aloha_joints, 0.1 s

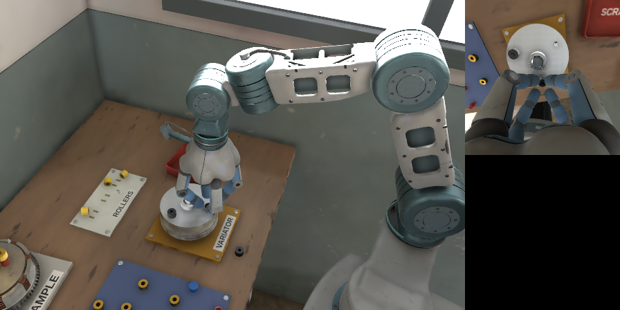R joints 89 -110 19 96 0 65 155, 430 -26 103, 0 0 -100, -69 -72 0, 20, tips 0 -20 157, 20 0 158, 0 19 157, -20 0 158. Torso joints 486. Camera 130 449 764, 34 -64 -69, -86 -52 5
[1.554, -1.919, 0.330, 1.681, -0.001, 1.132, 2.699, 0.12, 0.000, -0.020, 0.157, 0.020, 0.000, 0.158, 0.000, 0.019, 0.157, -0.020, 0.000, 0.158, 0.486]

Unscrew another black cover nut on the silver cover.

[1.555, -1.919, 0.333, 1.684, -0.001, 1.126, 2.699, 0.13, 0.000, -0.020, 0.157, 0.020, 0.000, 0.158, 0.000, 0.020, 0.158, -0.020, 0.000, 0.157, 0.486]
